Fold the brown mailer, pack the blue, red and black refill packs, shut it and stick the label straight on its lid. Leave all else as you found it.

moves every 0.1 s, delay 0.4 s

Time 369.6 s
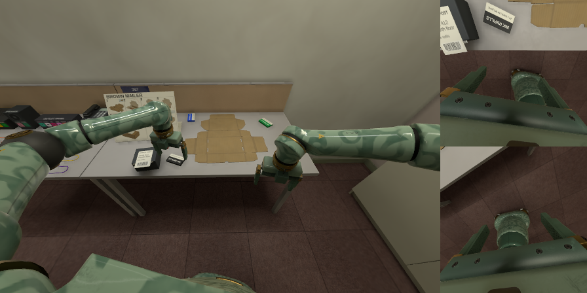C545 R553623322500600499598500480110e608539286 L452624359500600500598500480110e403560307 E512545

hold
B501499501
B504497503
B507494506
L501500500 B511491509
R501500500 B514488512
B517486515
B520484517
B523482518
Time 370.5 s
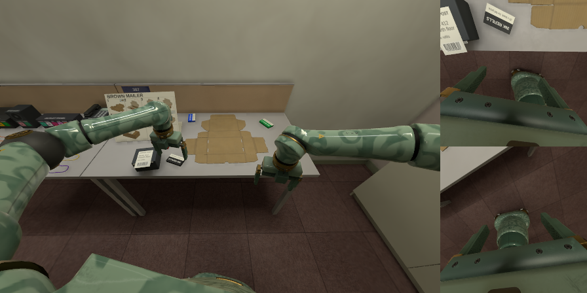C545 R553623322500600500598500480110e608539285 L453624359500600500598500480110e403560307 E512545

B524480520
B526479521
B527479522
B527479522
B526479522
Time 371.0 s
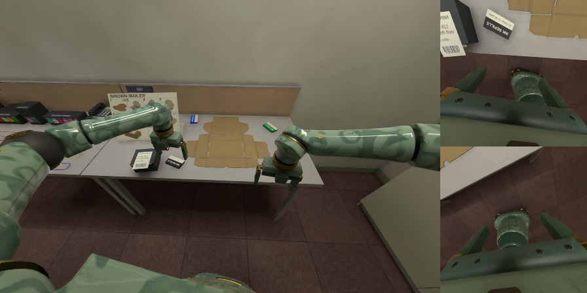C545 R553623322500600499598500480110e607539284 L453624358500600500598500480110e402560307 E512545

B525479521
B523481519
B521482518
B519484516
B517487514
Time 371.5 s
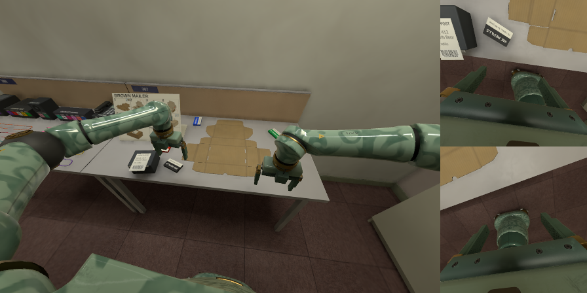C545 R553623322500600499598500480110e607539284 L453624358500600500598500480110e402560306 E512545

B514489511
B510492508
B506495505
hold
hold
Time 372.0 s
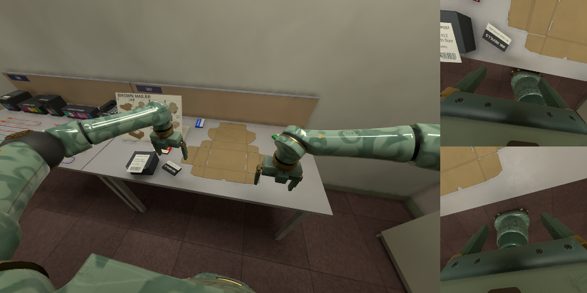C545 R553623322500600499598500480110e607539285 L452624358500600500598500480110e402560307 E512545

hold
hold
hold
R500502500 L500502500
R500509499e500507502 L500509499e500510501
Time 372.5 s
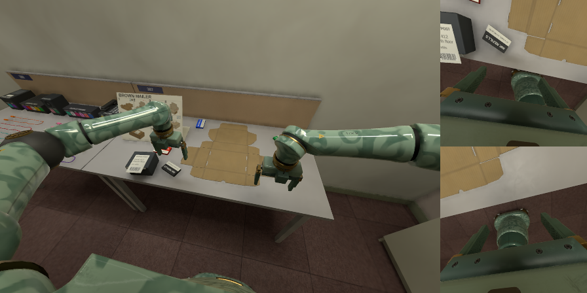C545 R553623322500600499598500480110e608539286 L453624358500600500598500480110e403560307 E512545

R500518499e500514504 L500518499e499519502
R500525500e501520505 L500525500e498525503
R500527501e501523506 L500527501500500500500e499526503
R500524499e502522505 L500523500e498524503
R500520499500500500500e502520505 L500520499e497522503
R500518500e503518505 L500518499e497521503
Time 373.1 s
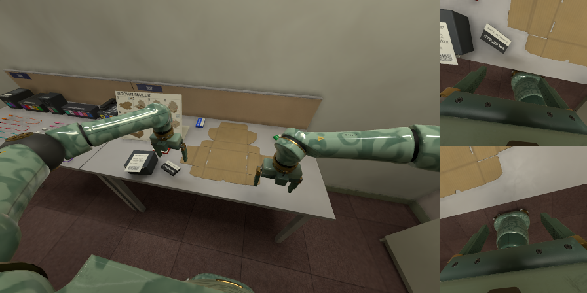C545 R552624321500600499598500480110e608538285 L452625357500600500598500480110e402560306 E512545

R500514500e503516505 L500514500e496519503
L500506500e497511502
hold
hold
hold
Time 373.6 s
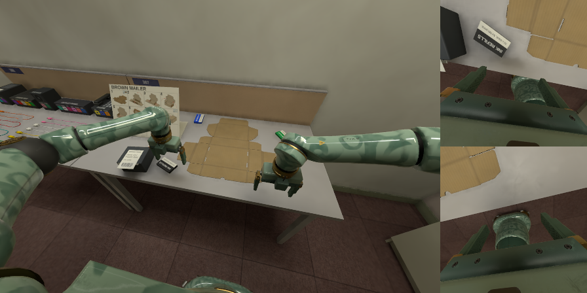C545 R552624317500600499598500480110e608537284 L452625353500600500598500480110e400560303 E512545

hold
E499501
E486507
R500500499 E466518
E450526
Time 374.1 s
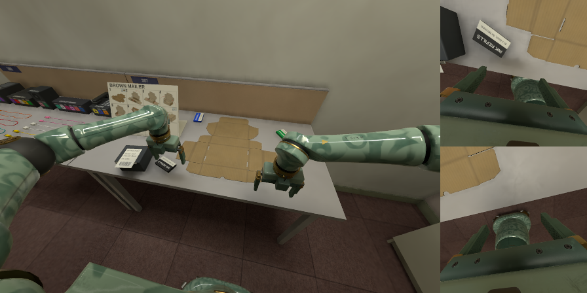C545 R551622316500600499598500480110e608537284 L451624352500600500598500480110e399561303 E512545

E453525
hold
hold
hold
hold
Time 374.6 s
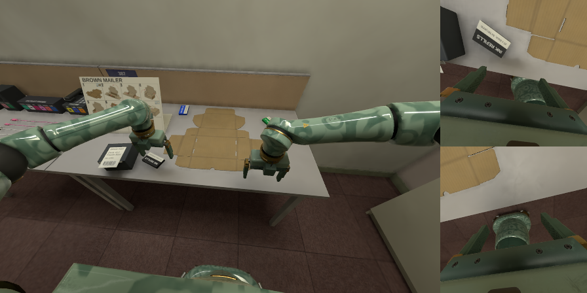C549 R540621322500600499600500493110e601535298 L436623345500600500600500493110e391560289 E504549

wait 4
R498500498499502501500
R493500495498504504500e500500500
R488500491496507506500e501500500
R484499488494510508500e501502500
R479498485492514510500e503504499
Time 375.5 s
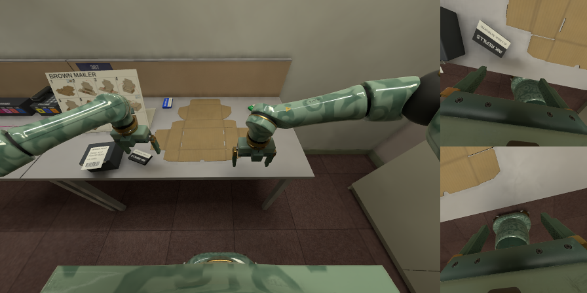C551 R533621325500600499600500501110e595535305 L428622340500600500600500501110e387559281 E500552

R474497483490518513500e503504499
R469494481487522515500e503505499
R466490481484525516500e505506498
R462485482481529517500e504507498
R460481484478532518500e504507498
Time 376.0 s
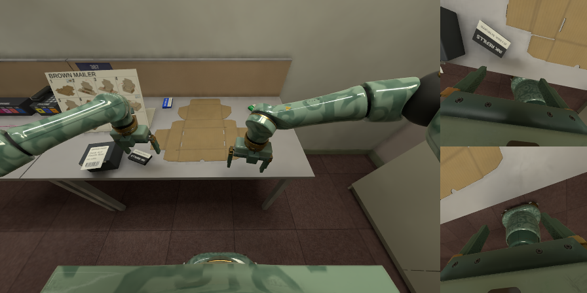C551 R526620320488599492598511485110e596535305 L428622340500600500600500501110e387559280 E500552

R457476487474535518500e505508498
R457471494470539518500e505509498
R459466501466542518500e506510497
R463464509462544518500e505510497
R468463519459545518500e507512496
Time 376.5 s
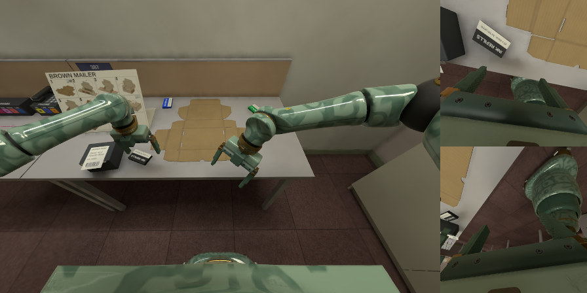C551 R508615311454586477574523437110e597538305 L428622340500600500600500501110e387559281 E500552

R475466528456547518500e507512496
R484470536452548517500
R494477543449548517500
R503484547448548518500
R512491552446550519500
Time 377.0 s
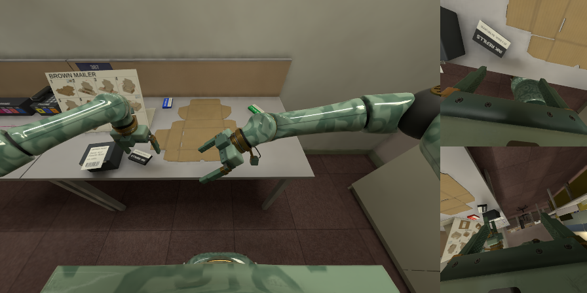C551 R488598313416552484507481402110e599542304 L428622340500600500600500501110e387559281 E500552

R522498552445551520500
R531508547446550521500e507514494
R538518540446550521500e506514494
R543527529449550519500e506513494
R546533517451549517500e505511494
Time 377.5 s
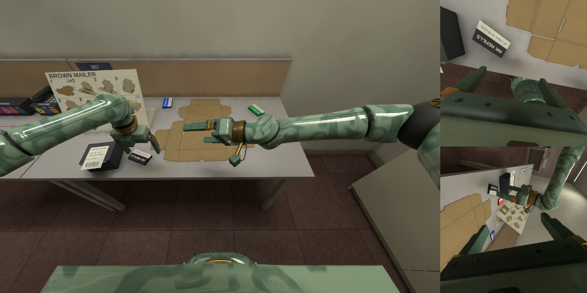C551 R486587336409530529463410476110e602547302 L428622340500600500600500501110e387559281 E500552

R546536505455547515500e505510495
R544536494458545513500
R542536484461543510500
R539532477464541507500
R536528472468537504500e503508495
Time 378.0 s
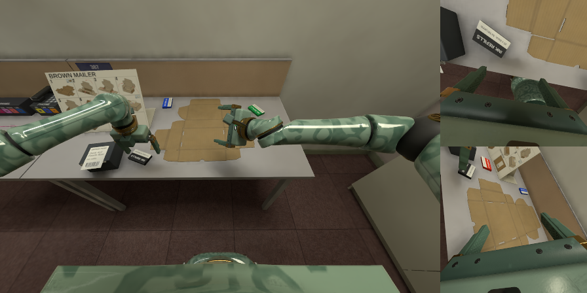C551 R505597354441550563520434572110e605554299 L428622340500600500600500501110e387559281 E500552

R532523469471534501500e503507496
R528519468474530500500e502506496
R524514468477527498500e502505497
R522510470480523497500e502505497
R518507473484519497500e502505497
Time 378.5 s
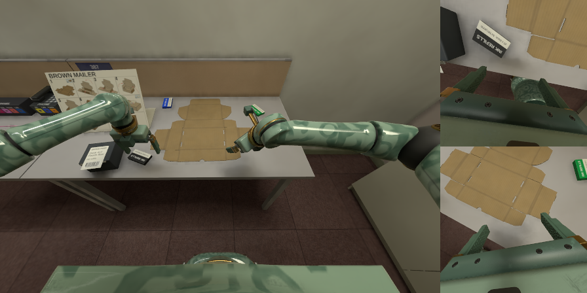C551 R526614346474583549581491558110e608558296 L428621340500600500600500501110e387559281 E500552

R515505477487516497500e502504497
R511502481489512497500e501502499
R509501485492509497500e500501500
R506501490494506498500e500502499
R504500494497504499500
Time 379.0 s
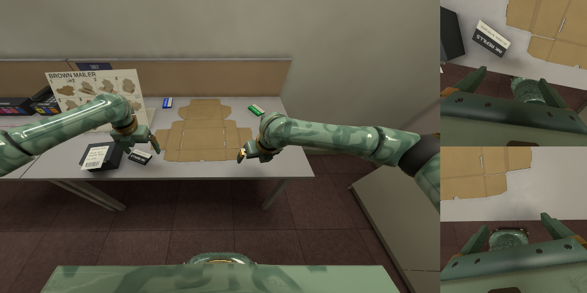C551 R538621330493597521599503517110e609561294 L428622340500600500600500501110e387559281 E500552

hold
hold
hold
L510502510503500500480
L520504522507500500500
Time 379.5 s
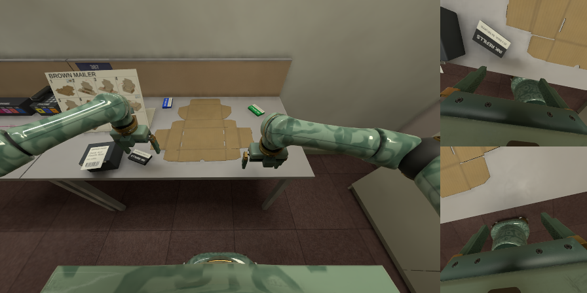C551 R542622324499600509600501501110e610562293 L428622340500600500600500501110e387559280 E500552

L530507533510499500500
L535508539511499500500
L537509542512499500500
L538509543513499500500
L538509543513499500500
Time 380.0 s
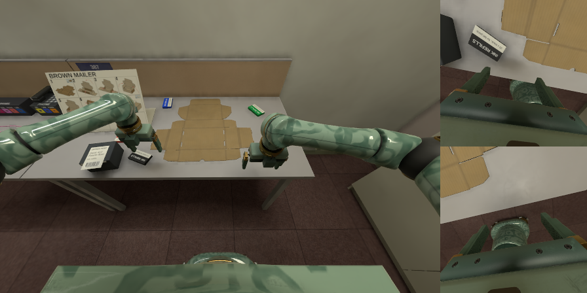C551 R542622324500600509600500501110e610562293 L432623344500600504600500501090e390560283 E500552

L538509542513499501500
L538508542513499501500
L537508541513500500500
L531506535512500500500
L523505527509500500500
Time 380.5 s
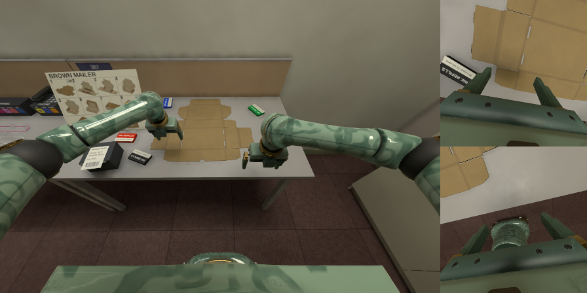C551 R542622324500600509600500501110e610562293 L450627366500597524600500503090e408567295 E500552

L513502515506500500500
L504500505
hold
hold
L500513500502500500500
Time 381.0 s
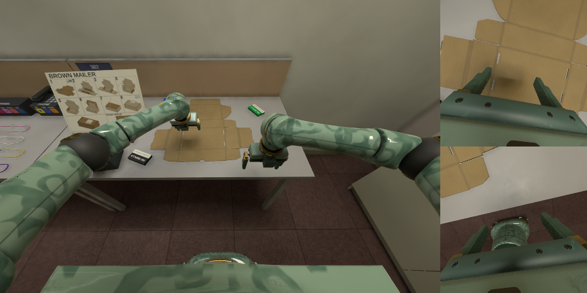C551 R542622324500600509600500501110e610562293 L467632385499591542600500503090e429569302 E500552

L501525501504500500500
L501531501505500500500
L501529501505500500500
L500523500
L500516499
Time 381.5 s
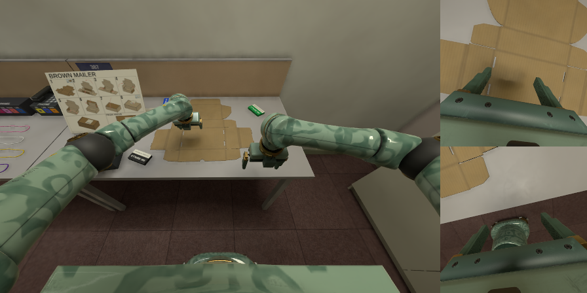C551 R542622324500600509600500501110e610562293 L468633386499589545600500503090e430571302 E500552

L500511500
L500511500
L499510499
L499510499
hold
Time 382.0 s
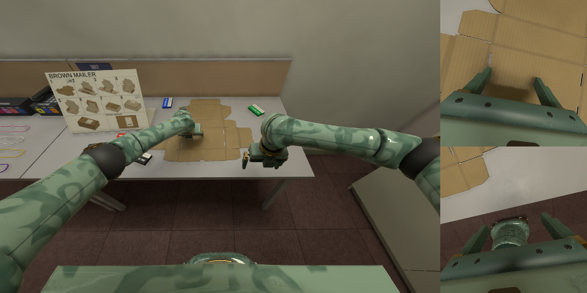C551 R542622324500600509600500501110e610562293 L468647387499587550600500503090e435576300 E500552

hold
R496507490504500501460 L506510496497500500500
R493514478508499503460 L514510493496500500500
R491521466513499505460 L521510488495500500500e515500502
R490524460515499506479 L524511485494501500500
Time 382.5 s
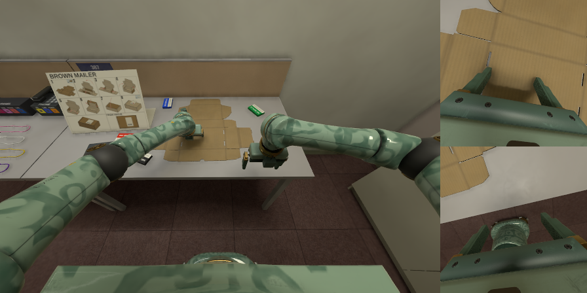C551 R542622324500600509600500501110e610562294 L468647388499586551600500503090e436577300 E500552

R487525456516500507500 L523511483493501500500
R486525457517499507500 L523511481492501500500
R486527462517499506500 L522511479492501500500
R486530470517500505500 L520511477492502500500
R485534482516501503500e485533479 L518511475493502500500
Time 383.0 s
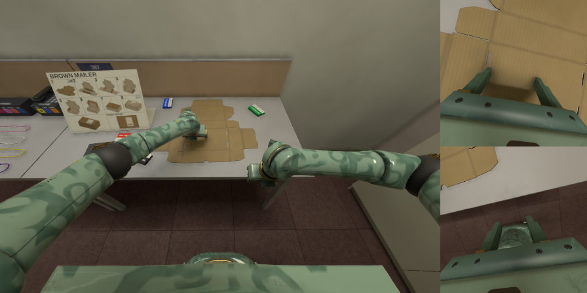C551 R539630311494597525600506502050e613570287 L474648385498588547600500504090e439576301 E500552

R485535494515501501500 L516511473493501500500
R486532502512500499500 L513511473493501500500
R489527504510500499500 L511511472492501500500
R494516504 L510511471492501500500
R498506502502500499500 L509511470492501500500
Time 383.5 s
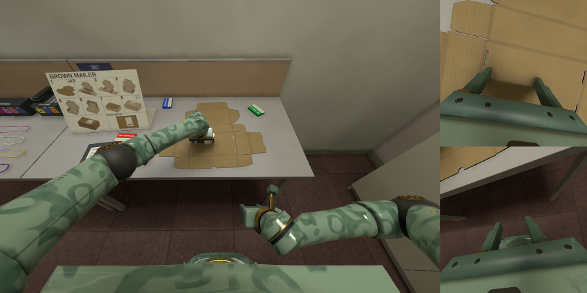C551 R531645293485584552599514505050e611589272 L483648376499592539600500503090e441577300 E500552

L508511470493501500500e495505496
R500499501500500500500 L506511470493501500500
L504511470493501500500
L503511470493501500500
L502511469493501500500
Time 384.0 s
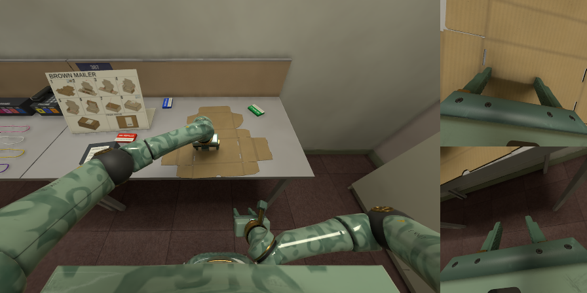C551 R527656294486576564599513506050e604597269 L489648364499595532600500502090e438580298 E500552

L502511470494501500500
L501511469494501500500
L500511470494501500500
L499513477494501500500
L497514484
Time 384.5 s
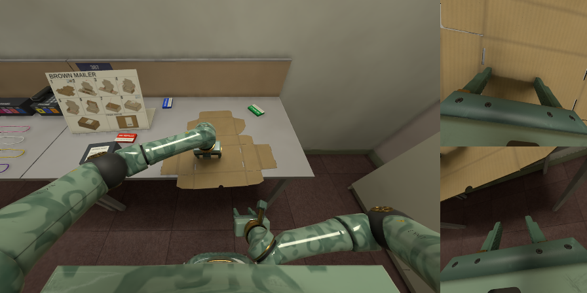C551 R527656294486576564599513506050e604597269 L491648352500597525600500501090e434581297 E500552

L497515489
hold
hold
hold
L499514496497497500500
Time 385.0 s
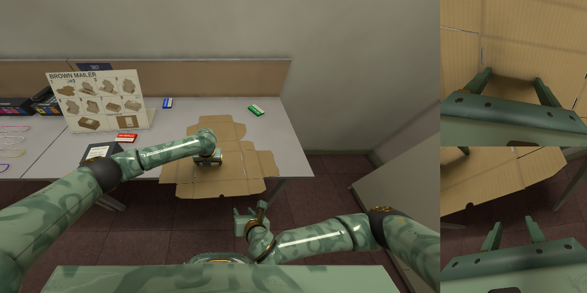C551 R527656294486576564599513506050e604597269 L492648342500598520600500500090e430583295 E500552

L499513498497494500500
L498513497497496500500
L497513496498499500500
L496514495499501500500
L496514494499503500500
hold
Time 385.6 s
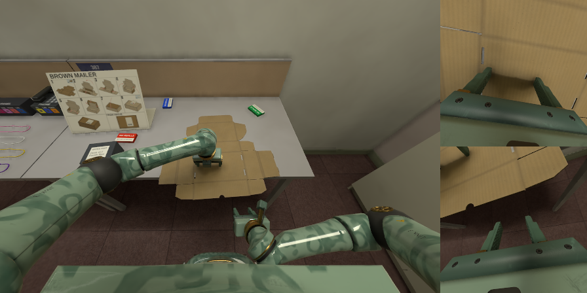C551 R527656294486576564599512506050e604597269 L492648342500598519600500502090e431583295 E500552

hold
hold
hold
hold
R499500502
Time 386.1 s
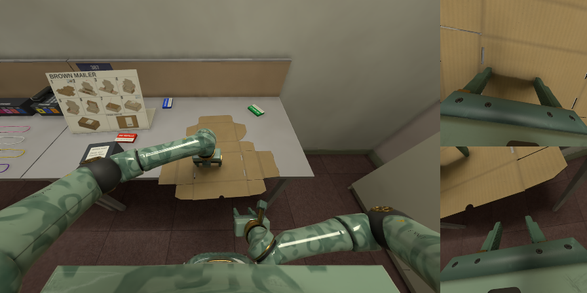C551 R527656294486576564599513506050e604597269 L492648341500598519600499501089e430583295 E500552

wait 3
L497514497498499500500
L498514498498497500500
L499513499498495500500
L499513499498494500500
L498513497499497500500
L496513495499500500500
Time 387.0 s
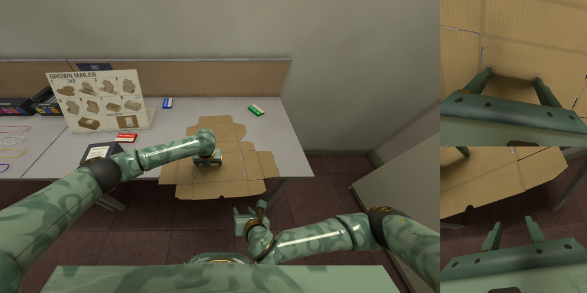C551 R527656294486576564599513506050e604597269 L492648341500598519600500501089e430583295 E500552

L496513495499502500500
L496514495499503501500
hold
hold
L497514497498500500500
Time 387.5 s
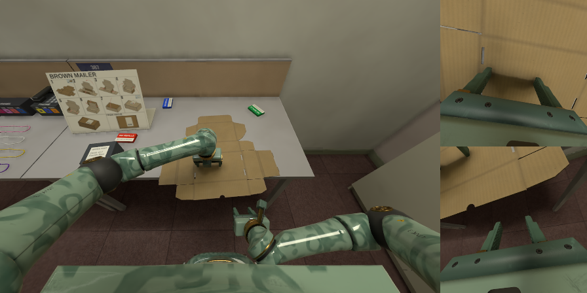C551 R527656294486576564599513506050e603597269 L492648341500598519600499502090e430583295 E500552

L498513498498497500500
L499513499498495500500
L499513499498495500500
L498513498499498500500
L496513496499500500500
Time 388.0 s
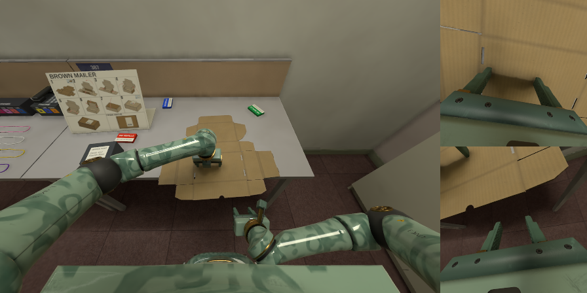C551 R527656294486576564599513506050e604597269 L492648341500598519600500501089e430583295 E500552

L496513496499503500500
L496514496499504500500
hold
hold
hold
